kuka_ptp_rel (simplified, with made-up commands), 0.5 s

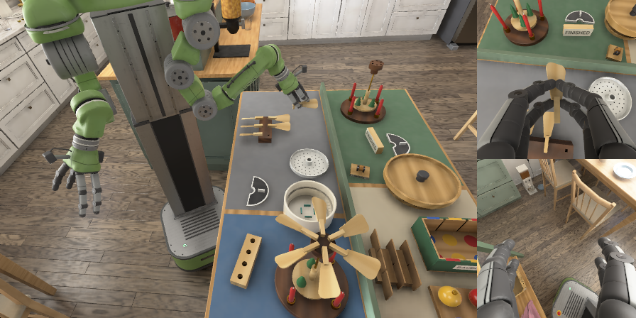R joints -8 -66 96 94 96 131 -85, 391 -299 276, 31 -53 -79, -86 -50 0, 126, tips 18 -74 147, 18 74 147, -18 74 147, -18 -74 147. L joints 82 -38 47 116 44 -111 115, 171 560 181, 23 54 -81, 92 -39 0, 0, tips 18 5 146, 18 -8 146, -18 -10 147, -18 12 147. Torso joints 802. Base. Camera 979 -9 839, -67 21 -71, 38 92 -8

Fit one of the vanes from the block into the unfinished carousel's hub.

R: PTP_REL {A1 -0.05, A2 0.05, A3 -0.50, A4 0.05, A5 0.37, A6 -0.52, A7 0.62}
L: PTP_REL {A1 1.01, A2 20.20, A3 2.41, A4 -17.17, A5 0.82, A6 -3.61, A7 4.64}
L: SET_thumb({thumb_x 0.0, thumb_y 1.2, thumb_z -0.5})
SET_torso({t1 3.0})
